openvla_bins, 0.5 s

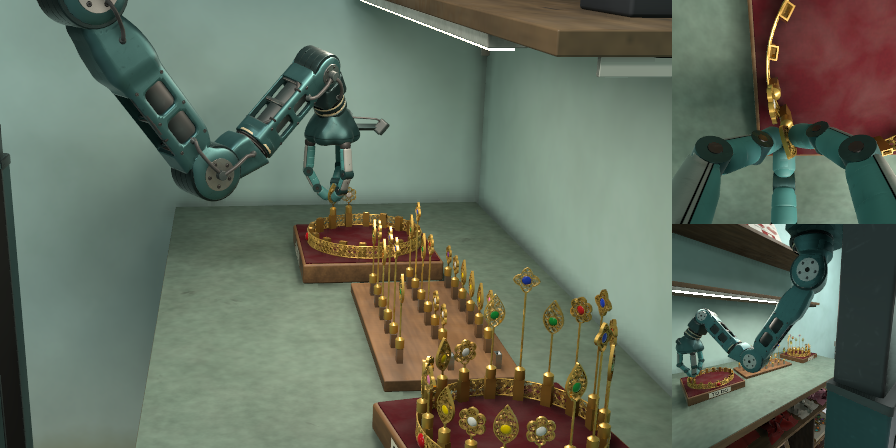R -9 -59 1728, -1 96 27, -40 24 -89, 4, tips 0 -9 152, 12 7 153, -8 5 152. Base. Camera 534, 1 -96 -28

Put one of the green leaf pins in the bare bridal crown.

128 128 128 128 128 128 38 128 120 128 132 130 128 122 131 128 128 128 128
